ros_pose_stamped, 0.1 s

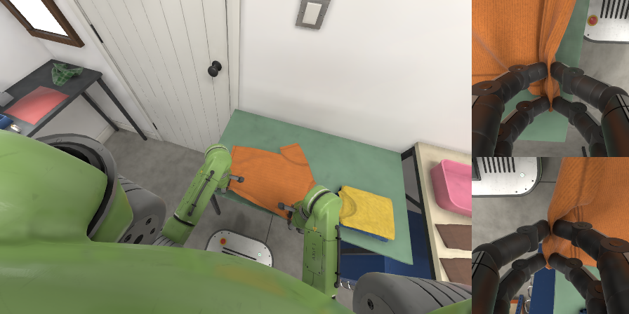R 275 -160 850, 0 0 -100, 100 1 0, 0, tips 18 -6 147, 18 9 147, -18 5 148, -18 -11 148. L 333 156 826, 1 0 -100, -100 -1 -1, 0, tips 19 6 147, 18 -9 148, -18 -6 147, -18 9 147. Base. Camera 94 20 1564, 47 15 -87, 30 -95 0
right_pose: {position: {x: 0.2747, y: -0.1603, z: 0.8502}, orientation: {x: 0.704, y: 0.710, z: 0.000, w: 0.001}}
right_gripper: {position: 0.0000}
right_thumb: {thumb_x: 0.0178, thumb_y: -0.0063, thumb_z: 0.1474}
right_index: {index_x: 0.0184, index_y: 0.0088, index_z: 0.1468}
right_middle: {middle_x: -0.0184, middle_y: 0.0047, middle_z: 0.1477}
right_ring: {ring_x: -0.0184, ring_y: -0.0114, ring_z: 0.1476}
left_pose: {position: {x: 0.3326, y: 0.1560, z: 0.8261}, orientation: {x: -0.710, y: 0.704, z: -0.002, w: 0.002}}
left_gripper: {position: 0.0000}
left_thumb: {thumb_x: 0.0194, thumb_y: 0.0058, thumb_z: 0.1470}
left_index: {index_x: 0.0184, index_y: -0.0092, index_z: 0.1476}
left_middle: {middle_x: -0.0184, middle_y: -0.0064, middle_z: 0.1474}
left_ring: {ring_x: -0.0184, ring_y: 0.0091, ring_z: 0.1472}
base: {forward: 0.0000, left: 0.0000, turn_left: 0.000}

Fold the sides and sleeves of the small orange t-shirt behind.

right_pose: {position: {x: 0.2743, y: -0.1606, z: 0.8497}, orientation: {x: 0.704, y: 0.710, z: -0.001, w: 0.000}}
right_thumb: {thumb_x: 0.0185, thumb_y: 0.0238, thumb_z: 0.1286}
right_index: {index_x: 0.0184, index_y: -0.0315, index_z: 0.1186}
right_middle: {middle_x: -0.0184, middle_y: -0.0366, middle_z: 0.1164}
right_ring: {ring_x: -0.0184, ring_y: 0.0301, ring_z: 0.1188}
left_pose: {position: {x: 0.3329, y: 0.1564, z: 0.8252}, orientation: {x: -0.710, y: 0.704, z: -0.001, w: 0.002}}
left_thumb: {thumb_x: 0.0184, thumb_y: -0.0236, thumb_z: 0.1283}
left_index: {index_x: 0.0184, index_y: 0.0331, index_z: 0.1179}
left_middle: {middle_x: -0.0184, middle_y: 0.0346, middle_z: 0.1170}
left_ring: {ring_x: -0.0184, ring_y: -0.0316, ring_z: 0.1187}
base: {forward: -0.0001, left: 0.0001, turn_left: -0.001}
